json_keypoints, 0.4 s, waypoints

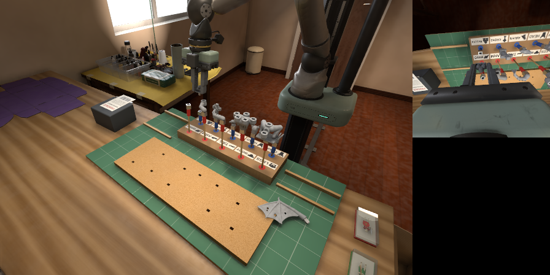R 584 -251 183, 10 2 -100, 6 100 3, 24. Base. Camera 1122 138 491, -66 -44 -61, -56 83 0
{"arm": {"points": [572.3, -253.4, 302.5, 582.6, -273.0, 182.5, 585.4, -228.6, 183.7]}, "base": [0.0, 0.0, 0.000]}

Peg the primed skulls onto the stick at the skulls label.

{"arm": {"points": [572.2, -252.7, 250.3, 582.6, -271.3, 130.3, 585.3, -229.3, 131.4]}, "base": [-0.2, 0.0, 0.000]}
